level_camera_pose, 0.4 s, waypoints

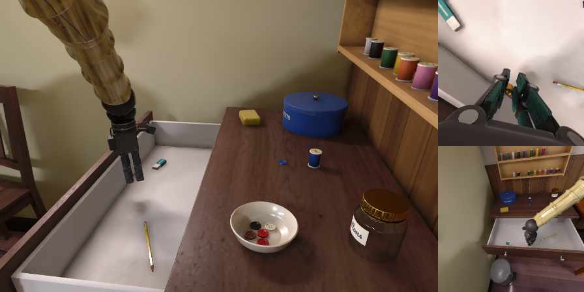R -253 478 770, 4 100 1, 30 0 -95, 16. Camera 1260, 0 45 89, 100 0 0
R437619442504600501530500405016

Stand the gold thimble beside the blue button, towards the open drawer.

R440592442504600501530500405010
